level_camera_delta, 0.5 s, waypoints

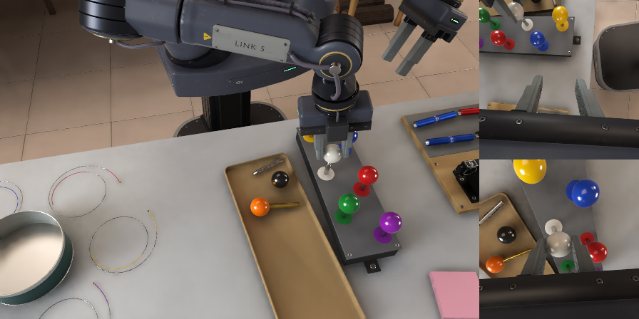R 165 559 440, 15 99 -2, 99 -15 -1, 34. L 290 479 588, -40 88 -25, -20 18 96, 45. Camera 664, 0 80 60, 100 0 0

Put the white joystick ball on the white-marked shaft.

R500510501501500499466 L500500500
